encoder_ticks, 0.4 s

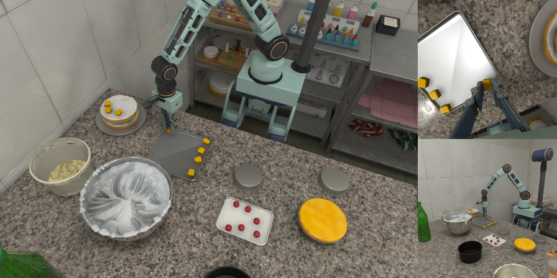R joints 45 31 11 110 -8 40 -16, 402 -275 919, 0 0 -100, -23 -97 0, 20. Torso joints 382. Base. Camera 1096 137 1784, -61 -22 -76, -37 93 3
2561,2406,2168,3295,1952,2502,1866,20,382,0,0,2048

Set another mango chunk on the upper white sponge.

2576,2383,2173,3272,1961,2549,1845,18,382,0,0,2048
